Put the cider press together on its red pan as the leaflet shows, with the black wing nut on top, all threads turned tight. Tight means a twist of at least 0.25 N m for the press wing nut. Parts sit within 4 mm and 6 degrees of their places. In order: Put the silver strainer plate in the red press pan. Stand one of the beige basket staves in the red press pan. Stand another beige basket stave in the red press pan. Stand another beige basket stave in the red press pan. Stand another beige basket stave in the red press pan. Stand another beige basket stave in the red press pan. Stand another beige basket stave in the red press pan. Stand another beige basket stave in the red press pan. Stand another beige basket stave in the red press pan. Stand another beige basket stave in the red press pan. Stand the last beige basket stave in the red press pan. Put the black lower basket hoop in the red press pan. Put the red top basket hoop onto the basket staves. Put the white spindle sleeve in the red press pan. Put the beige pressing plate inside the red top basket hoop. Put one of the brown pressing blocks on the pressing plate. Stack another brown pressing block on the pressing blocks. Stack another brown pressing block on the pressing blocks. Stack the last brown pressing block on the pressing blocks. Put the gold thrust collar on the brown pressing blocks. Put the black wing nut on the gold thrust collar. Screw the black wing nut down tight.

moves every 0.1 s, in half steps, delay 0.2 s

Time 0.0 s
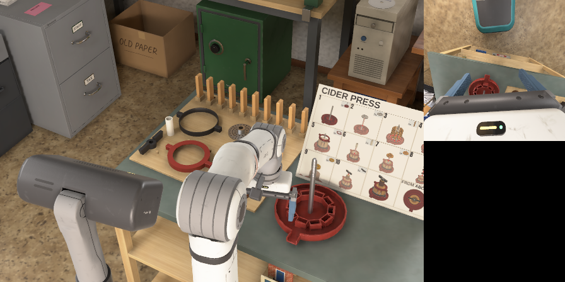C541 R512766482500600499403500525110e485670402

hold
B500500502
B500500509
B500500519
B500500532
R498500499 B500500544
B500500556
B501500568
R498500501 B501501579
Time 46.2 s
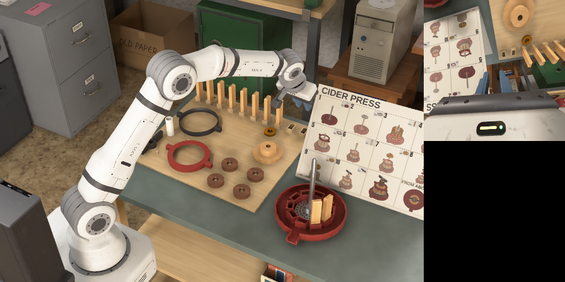C541 R550778608528589535421500562023e461698537

R463526604502492501500
R464536600500492500500
R468546589500494500500
R475556570502496501500
R485552544502496499500
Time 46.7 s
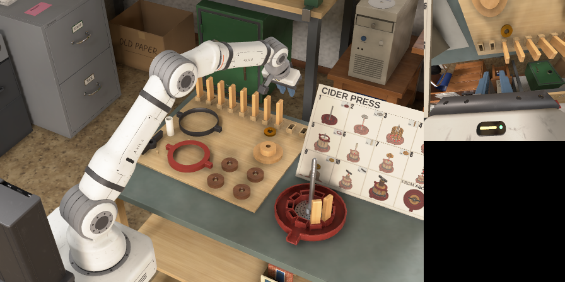C541 R540786636525590537417500556023e462709551

R492538519
R496522505
R500508500500500500500
R500502500
hold
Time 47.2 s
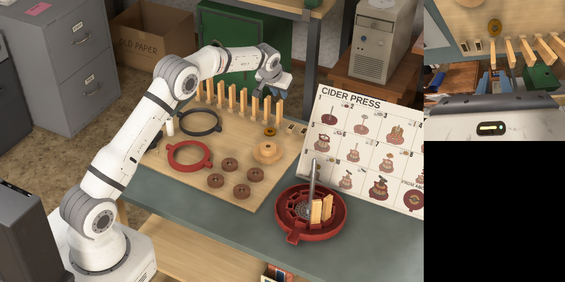C541 R538795642524589538416500554023e462714556

hold
R500508500
R500520500
R500534500
R500536500
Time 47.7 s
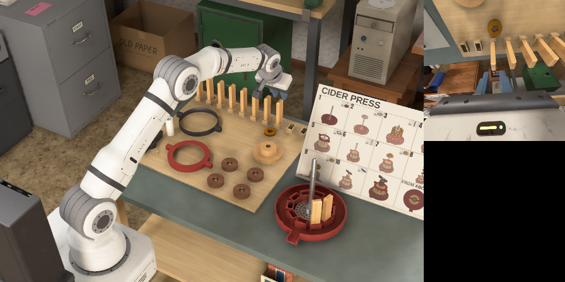C541 R538797642524589538416500554023e463715556

R502530501
R500518500
hold
hold
R500500500
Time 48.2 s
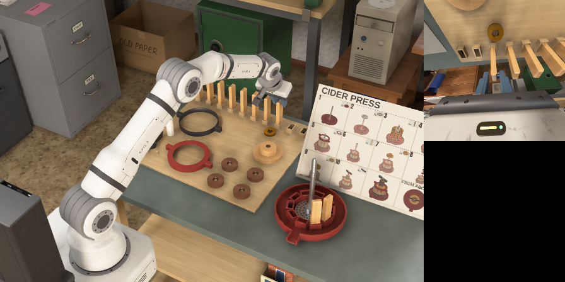C541 R538803642524589538416500554023e464717557

hold
hold
R501498498500500500477
hold
hold
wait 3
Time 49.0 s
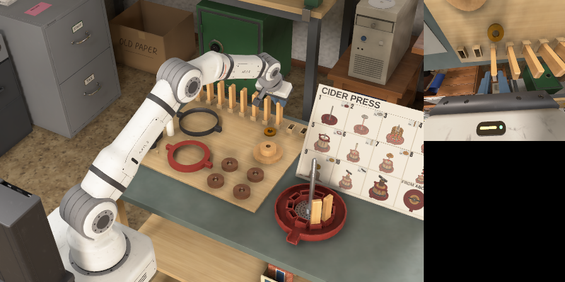C541 R538803642524589538416500554011e464717557

R500490500
R500474500
R499460496500502500500
R498454485500506500500
R497458462500514500500
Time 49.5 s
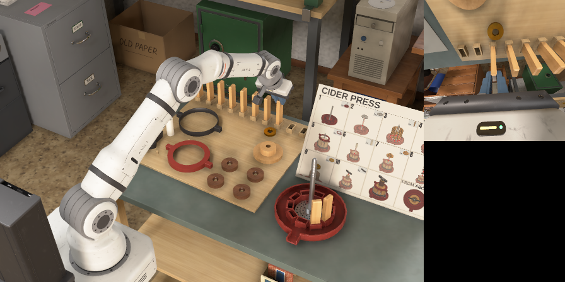C541 R538799642524589538416500555011e463715556

R495464432500526500500
R493472408500534500500
R493480396500540500500
R492488391499540502500
R492492391498540501500
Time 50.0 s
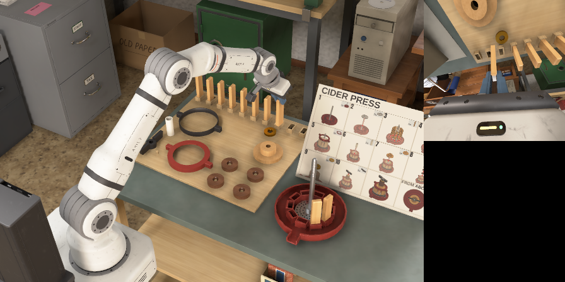C541 R537791624533589532431500572011e457701547

R492492391498542499500
R492494391498542499500
R490494391500542500500
R491496389499540502500
R492496391500540500500
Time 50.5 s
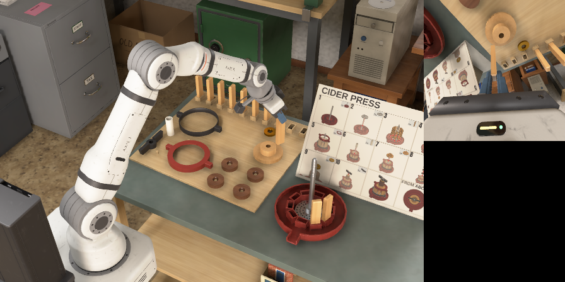C541 R535789597542589518461500592011e450689535

R492496391498542499500
R494496392498542499500
R497496391499542502500
R499496391499540502500
R503494390498540499500
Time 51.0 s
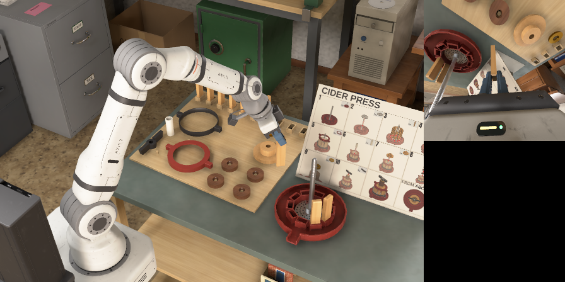C541 R533788567545589501499500600011e444683524

R509494392498540499500
R517496392500542500500
R527496393500542500500
R537498394498542499500
R541508402498538499500
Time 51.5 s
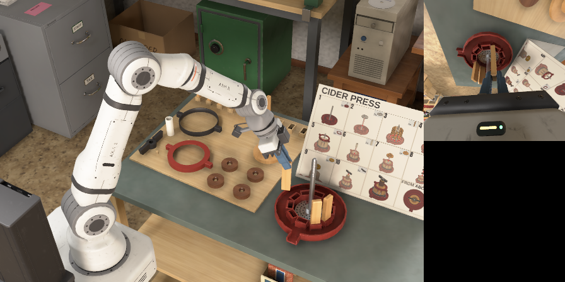C541 R537787540543589485534500594011e444680516

R539522418500532500500
R527528443500522500500
R514528473
R504520493
R500510500
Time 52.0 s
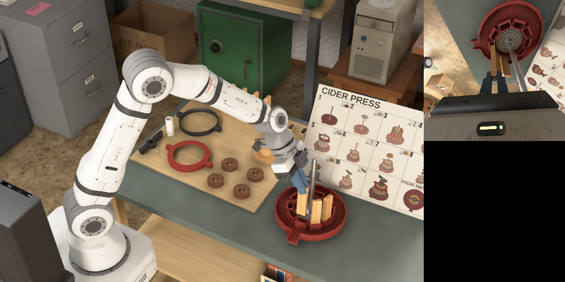C541 R544792525539589476552500585011e452683513

hold
hold
R500506500
R501514498498500499500
R501520498
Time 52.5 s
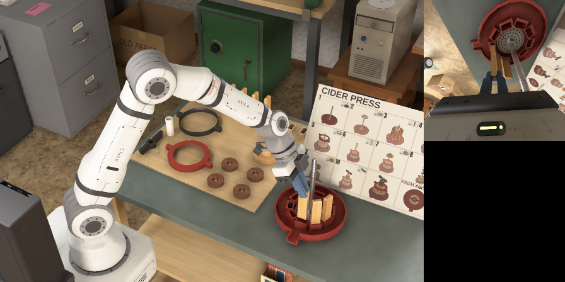C541 R544794525539589476552500586011e452684514

R500520500
R500522500
R500526500
R500524500
R500516500
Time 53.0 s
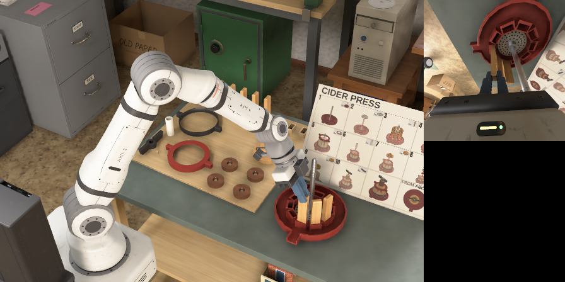C541 R544799525539589476552501586011e455686515

R500508500
hold
hold
R500502500500500500512
hold
hold
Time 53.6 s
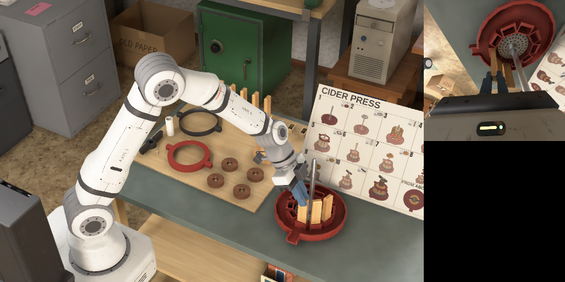C541 R544801525539589476552501586011e457687515

hold
R500498500
hold
R500490500
R500474500
R496458507500498500500
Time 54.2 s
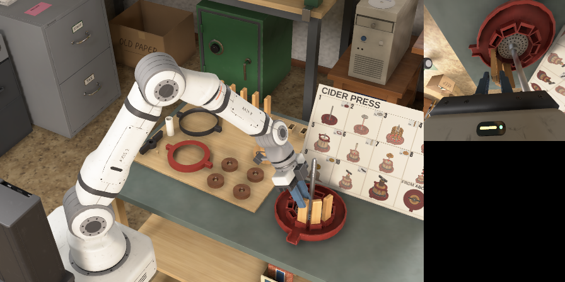C541 R544802525539589476552501586023e456687515

R489450518500494500500
R477454541500484500500
R461466568500474500500
R451480590500466500500
R451492602500462500500
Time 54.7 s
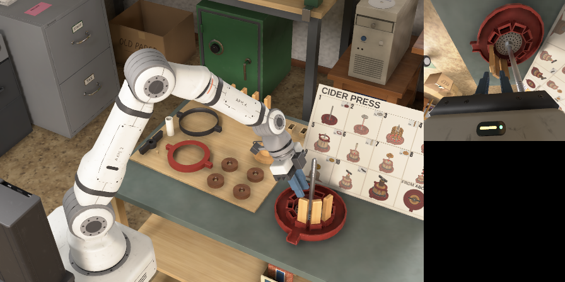C541 R540791532541589480543501590023e448682515

R460498607499460502500
R470500610499460502500
R479498613502460501500
R486498613502460501500
R490498612502460501500
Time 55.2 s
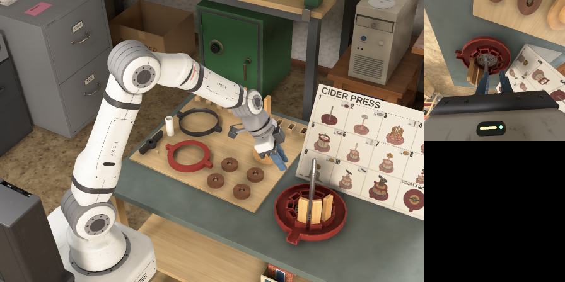C541 R531790559545589494510501599023e442681522

R493498615502458501500
R497498616502458501500
R500498615500460500500
R500498615500460500500
R500498615500460500500
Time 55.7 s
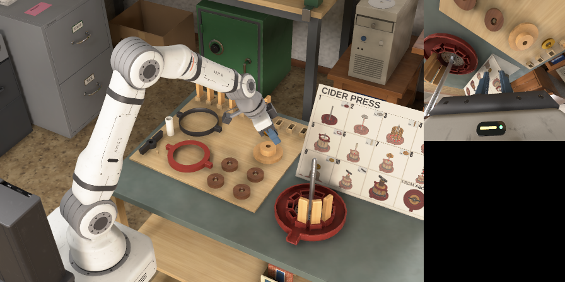C541 R529789588544589511475501597023e445685531

R498498612502460501500
R500498613502460501500
R498498614502460501500
R498500614502460501500
R498504614502460501500
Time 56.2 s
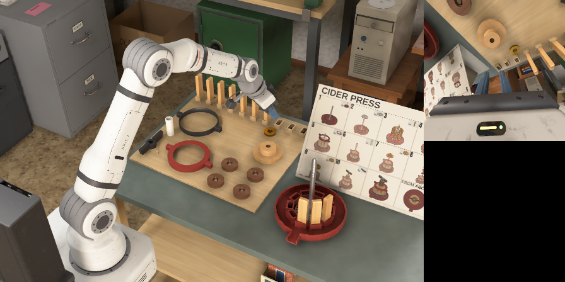C541 R529789617537589525443501582023e450694543

R498506612500460500500
R499514604500462500500
R498522591502466501500
R500526565502476499500
R500524535502488499500
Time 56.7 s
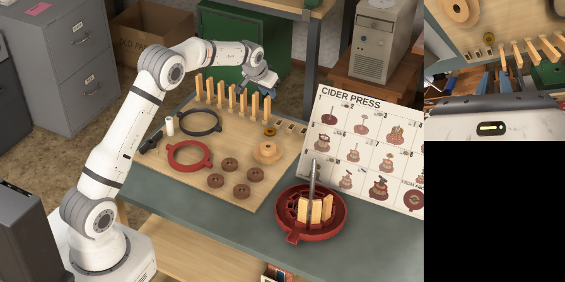C541 R528792643526590536420500559023e456708556

R499516512
hold
R501502498500500500500
hold
hold
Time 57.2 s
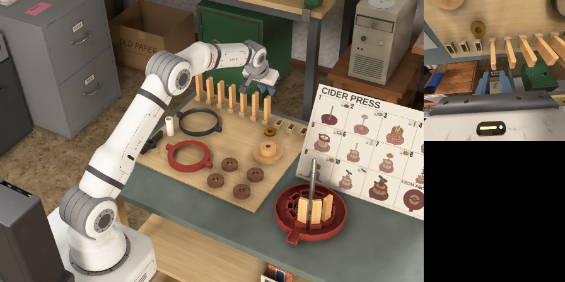C541 R528795648525589538416500555023e457712559

R500508500
R498520499
R498534499
R500536500
R500530500
R501518498
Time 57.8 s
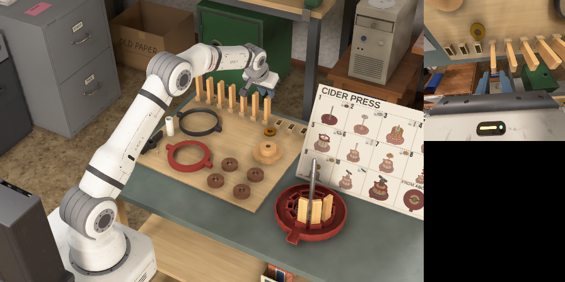C541 R528800648525589538416500555023e458714560

R501508498
R500502500
hold
hold
hold
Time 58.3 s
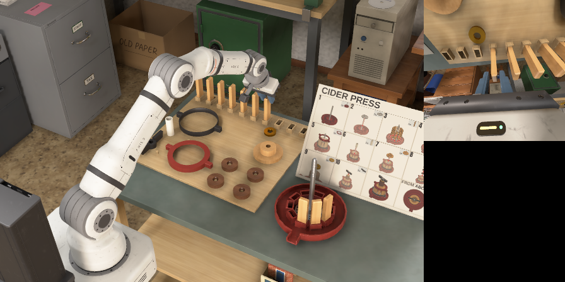C541 R528803648525589538416500555023e459715560

R501500498500500500477
hold
hold
R500498500
hold
hold
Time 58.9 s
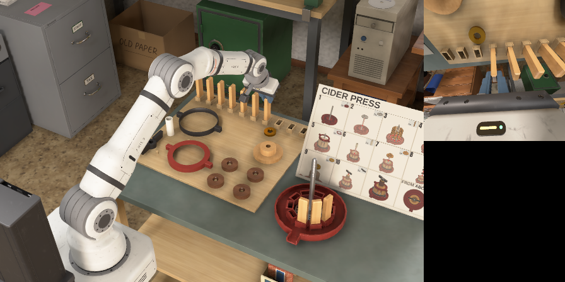C541 R528803648525589538416500555011e459715560

R500490500
R500474500
R502452494
R504434480500498500500
R512426458500496500500
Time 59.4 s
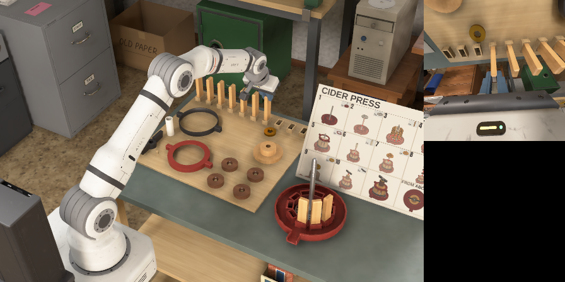C541 R529797647525589538416500555011e458713559

R523434430500494500500
R531448409500492500500
R534464397499490502500
R533472393499490502500
R536480392498490499500
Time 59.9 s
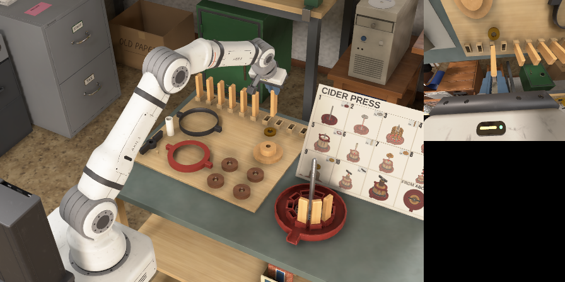C541 R534784630522589540413500550011e458701546

R534482391498490499500
R533486393500490500500
R536488392500492500500
R536488392500492500500
R536488392498490501500
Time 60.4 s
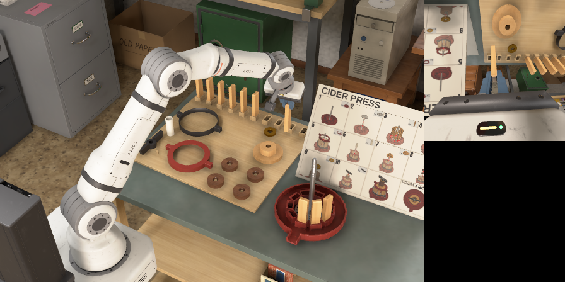C541 R543780603519589541409500542011e459694532

R536488392498490499500
R536488392500490500500
R534488391500490500500
R536490392500490500500
R536492392498490499500
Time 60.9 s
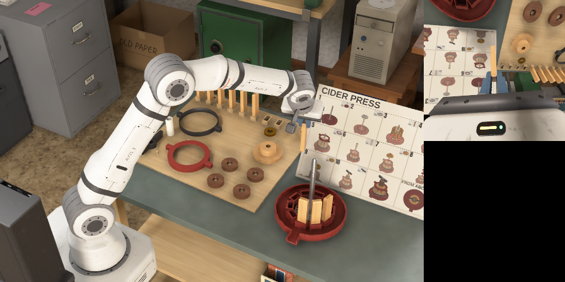C541 R551777576515589543406499534011e462691519

R536498392498492499500
R536506392499492502500
R535522396499490502500
R533538401500490500500
R526556418
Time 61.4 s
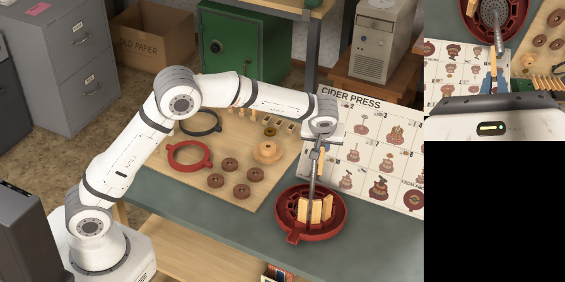C541 R561779547510589544403499525011e468694507

R519568441498496499500
R511566468
R506548487
R501524496500500500500
hold
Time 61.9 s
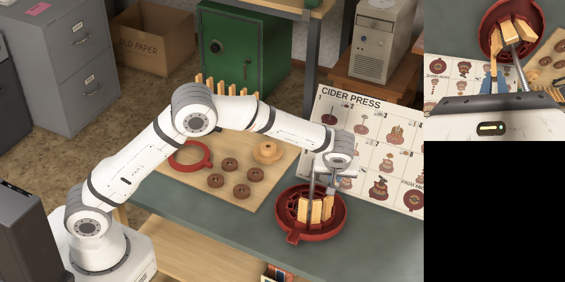C541 R565792536509589544403499522011e476700502

R500502500
hold
hold
R498506499501500498500
R498514499
R498520499
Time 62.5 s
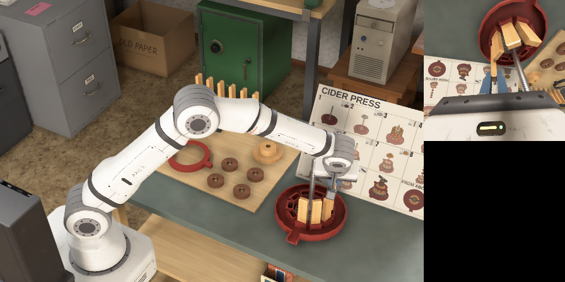C541 R565794536510589544403500522011e476701502

R500520500
R500522500
R500524500
R500524500
R500518500
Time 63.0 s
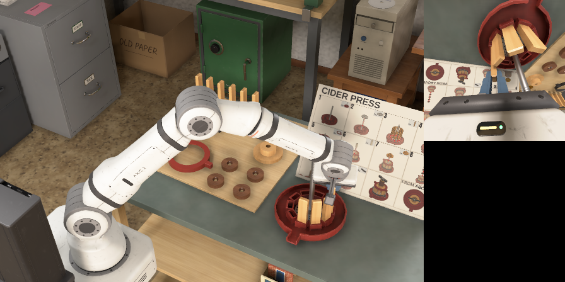C541 R565800536510589544403500522011e478702502

R500510500
hold
hold
R500502500500500500512
hold
hold
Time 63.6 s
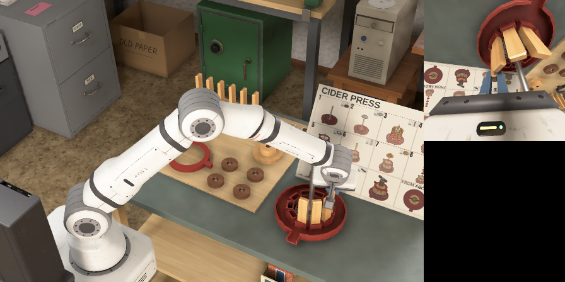C541 R565802536510589544403500522011e479703502

hold
R500498500
hold
R500490500
R500474500
R500448506
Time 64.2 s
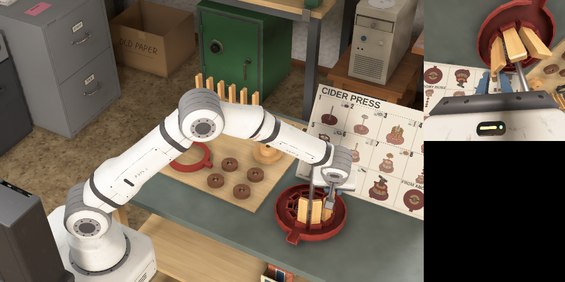C541 R565801536510589544403500522023e478703502

R501426517
R502422542500502500500
R503440576502506501500
R501468602500508500500
R496490613500508500500
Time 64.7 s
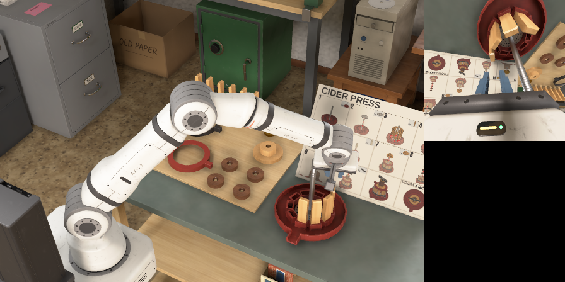C541 R565786544511589544403500524023e474699506

R487500615500508500500
R475504614502510501500
R465502613502510501500
R457502610501510498500
R453502609501508498500
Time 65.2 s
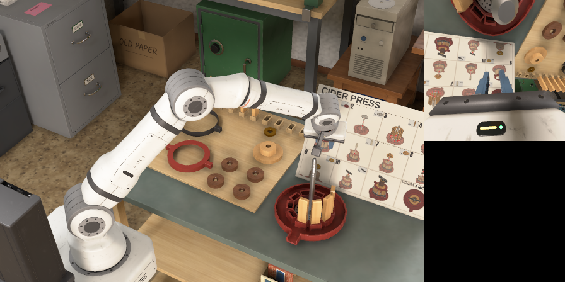C541 R561785572514589543405499532023e471699519

R450502606500508500500
R447504603500510500500
R445504603500510500500
R442504604502508501500
R444502605502508501500
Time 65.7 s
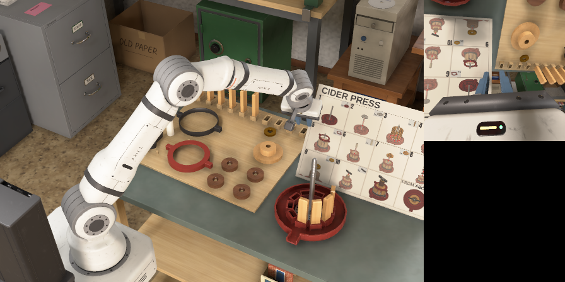C541 R548786599518589541408500540023e464698531

R445502603500510500500
R442502604500510500500
R442504604500508500500
R443506602502508501500
R443508602502508501500
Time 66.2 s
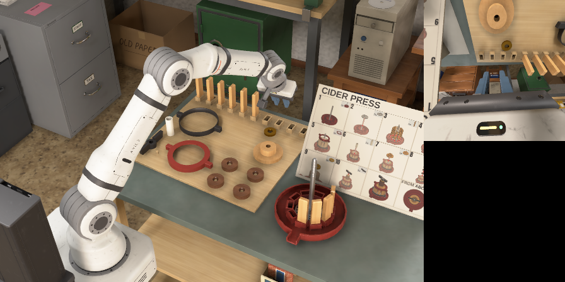C541 R533787628521589539412500547023e458700544

R443512602500510500500
R447518597500508500500
R453526588500508500500
R467528563
R482526534
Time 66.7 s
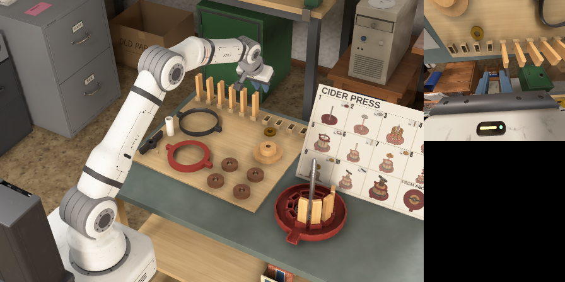C541 R521791650524589538415500553023e453708558

R493518510502502501500
hold
hold
R500498500
hold
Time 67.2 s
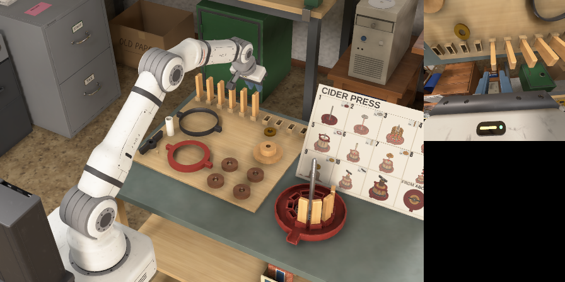C541 R518795654524589538416500555023e453711562

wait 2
R500508500
R500520500
R500532500
R502536501
R500530500
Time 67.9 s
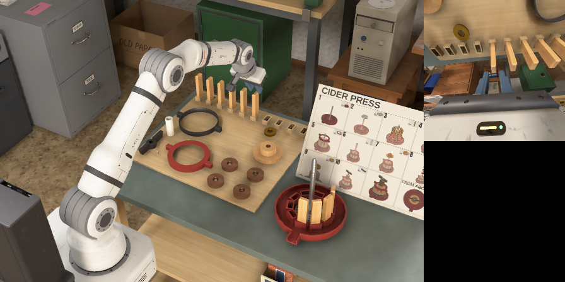C541 R518799655524589538416500555023e453712562

R500518500
R500506500
hold
hold
hold
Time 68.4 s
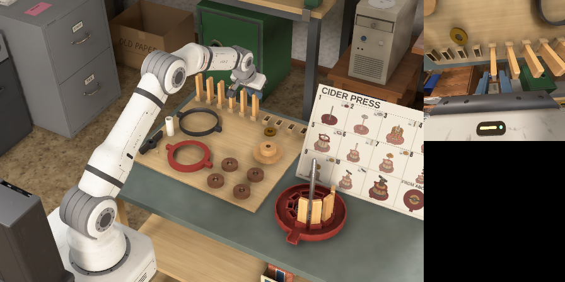C541 R519803655524589538416500555023e454714563

R498498499500500500477
hold
hold
R501500498
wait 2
R500498500
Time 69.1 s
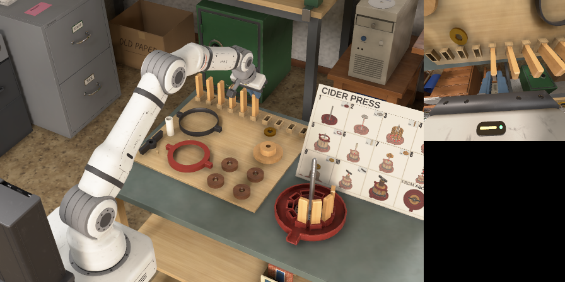C541 R518803655524589538416500555011e454714563

R500484500
R501466498
R501454490500498500500
R503452476500494500500
R509458446500488500500
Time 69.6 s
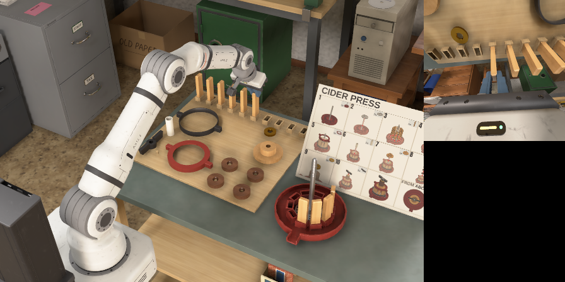C541 R519798654524589538416500555011e453712562

R513464418500480500500
R515472398500476500500
R516478390500474500500
R516484388500474500500
R517486386498474501500
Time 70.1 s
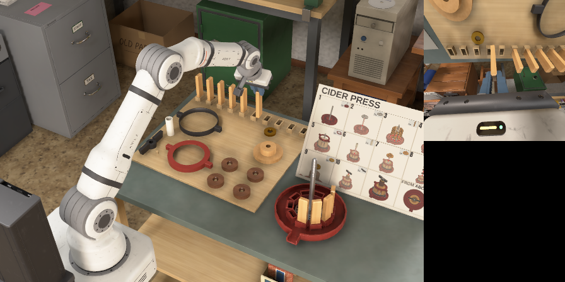C541 R521790637519589541409500542011e453699548

R516488388498474501500
R516490388498474499500
R519490387500474500500
R519490387500474500500
R517490386498472499500
